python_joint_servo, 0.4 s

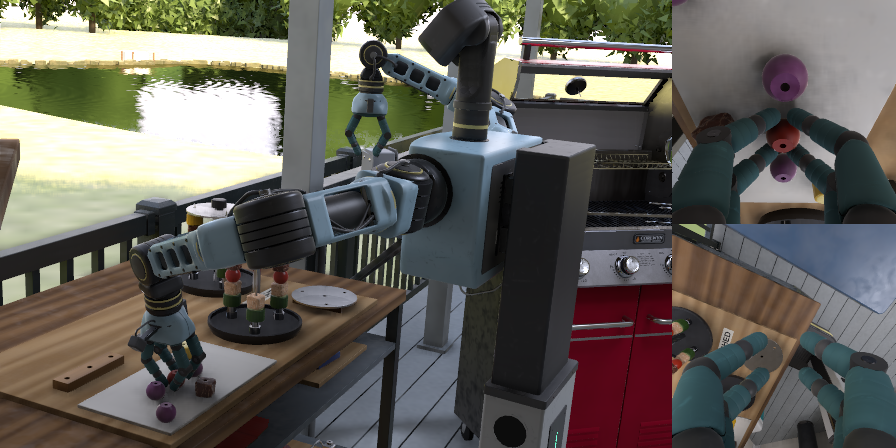R joints 123 68 -98 94 -75 112 -1, 442 -372 339, 0 0 -100, -88 -48 0, 27, tips 19 -22 131, 19 22 131, -19 22 131, -19 -22 131. L joints 98 86 -120 108 -83 63 22, 393 373 38, 2 -23 -97, 100 8 0, 5, tips 19 10 131, 19 -11 131, -19 -13 131, -19 10 132. Torso joints 744. Base. Camera -467 1403 639, 47 -85 -24, -87 -50 6
right.servo_j([2.150, 1.182, -1.709, 1.635, -1.316, 1.955, -0.012])
right.gripper.move(0.027)
right.move_thumb(0.019, -0.022, 0.131)
right.move_index(0.019, 0.022, 0.131)
right.move_middle(-0.019, 0.022, 0.131)
right.move_ring(-0.019, -0.022, 0.131)
left.servo_j([1.711, 1.499, -2.092, 1.883, -1.455, 1.108, 0.392])
left.gripper.move(0.005)
left.move_thumb(0.019, 0.010, 0.131)
left.move_index(0.019, -0.011, 0.131)
left.move_middle(-0.019, -0.013, 0.131)
left.move_ring(-0.019, 0.010, 0.132)
torso.move(0.744)
base.move(0.000, 0.000, 0.000)

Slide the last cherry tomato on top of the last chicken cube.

left.servo_j([1.733, 1.517, -2.070, 1.904, -1.454, 1.151, 0.403])
left.gripper.move(0.000)
left.move_thumb(0.019, 0.006, 0.129)
left.move_index(0.019, -0.007, 0.129)
left.move_middle(-0.019, -0.006, 0.129)
left.move_ring(-0.019, 0.005, 0.129)
